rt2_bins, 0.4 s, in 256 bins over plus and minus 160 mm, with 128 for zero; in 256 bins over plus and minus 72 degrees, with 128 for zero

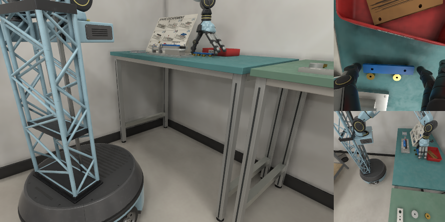R 714 -348 881, 0 0 -100, -24 -97 0, 152, tips 0 -89 176, 30 125 157, 0 87 178, -30 123 159. Base. Camera -510 -825 951, 80 49 -35, 53 -85 1

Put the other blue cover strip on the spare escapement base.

0 128 128 128 128 128 128 34 128 137 128 128 128 128 128 118 128 128 128 128 128 128 128
